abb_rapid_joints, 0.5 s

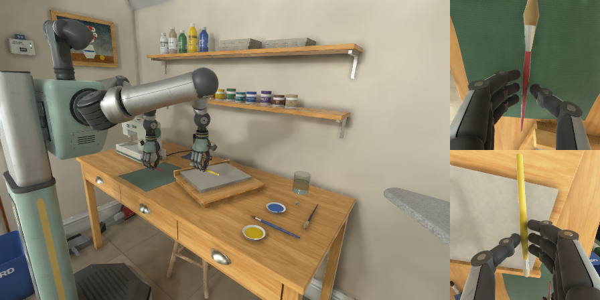R joints 117 49 -125 112 -70 10 -30, 492 -285 131, 0 -1 -100, -100 0 0, 10, tips 0 -16 145, 23 13 146, 0 12 146, -23 11 147. L joints 102 16 -115 113 -65 3 5, 424 44 65, -1 0 -100, 100 -1 -1, 15, tips 0 17 144, 23 -16 146, 0 -16 146, -23 -16 146. Torso joints 669. Base. Camera -249 -1047 551, 73 61 -30, 65 -76 3
T_ROB_R: MoveAbsJ [116.6,48.5,-125.1,112.1,-70.5,10.1,-29.8], vmax, fine, tool0;
T_ROB_R: g_MoveTo 10.3;
T_ROB_R: Set_thumb [0.0,-15.6,145.4];
T_ROB_R: Set_index [23.0,12.8,146.5];
T_ROB_R: Set_middle [0.0,12.5,146.5];
T_ROB_R: Set_ring [-23.0,11.4,146.9];
T_ROB_L: MoveAbsJ [102.3,15.7,-115.4,113.4,-65.1,2.7,5.3], vmax, fine, tool0;
T_ROB_L: g_MoveTo 15.2;
T_ROB_L: Set_thumb [0.0,16.9,143.8];
T_ROB_L: Set_index [23.0,-16.1,146.4];
T_ROB_L: Set_middle [0.0,-16.0,146.4];
T_ROB_L: Set_ring [-23.0,-15.8,146.3];
Set_torso [669.3];
Set_base [0.0,0.0,0.0];

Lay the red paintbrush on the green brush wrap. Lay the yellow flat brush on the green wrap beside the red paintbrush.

T_ROB_R: MoveAbsJ [115.9,47.4,-124.3,113.0,-70.3,9.7,-27.8], vmax, fine, tool0;
T_ROB_R: g_MoveTo 0.0;
T_ROB_R: Set_thumb [0.0,-9.1,143.2];
T_ROB_R: Set_index [23.0,10.5,146.3];
T_ROB_R: Set_middle [0.0,9.9,145.5];
T_ROB_R: Set_ring [-23.0,6.7,145.1];
T_ROB_L: MoveAbsJ [100.2,15.2,-116.8,111.8,-64.1,0.8,3.6], vmax, fine, tool0;
T_ROB_L: g_MoveTo 0.4;
T_ROB_L: Set_thumb [0.0,14.2,143.7];
T_ROB_L: Set_index [23.0,-14.9,145.7];
T_ROB_L: Set_middle [0.0,-14.7,145.6];
T_ROB_L: Set_ring [-23.0,-14.6,145.6];
Set_base [0.0,-0.1,0.0];
